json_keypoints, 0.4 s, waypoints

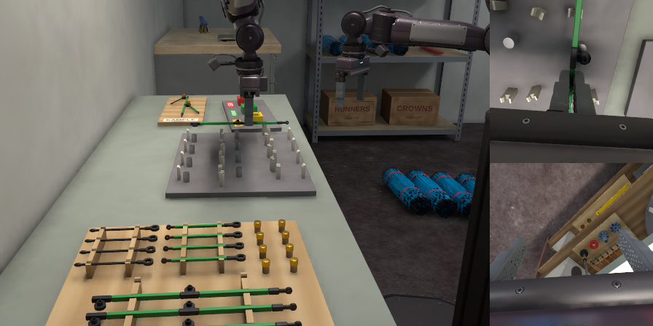R 352 -149 81, 0 0 -100, 0 100 0, 110. L 478 151 65, 0 0 -100, 65 -76 0, 5. Base. Camera -298 1131 412, 59 -73 -35, -78 -63 0
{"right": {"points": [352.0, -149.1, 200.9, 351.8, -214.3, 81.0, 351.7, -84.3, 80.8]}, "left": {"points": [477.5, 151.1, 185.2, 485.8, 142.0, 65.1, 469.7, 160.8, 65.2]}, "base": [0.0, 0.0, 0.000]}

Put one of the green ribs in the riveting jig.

{"right": {"points": [351.9, -148.3, 201.0, 351.8, -213.4, 81.0, 351.7, -83.4, 80.9]}, "left": {"points": [477.3, 154.1, 183.2, 484.6, 146.6, 63.2, 471.6, 161.8, 63.1]}, "base": [0.1, 0.2, -0.001]}
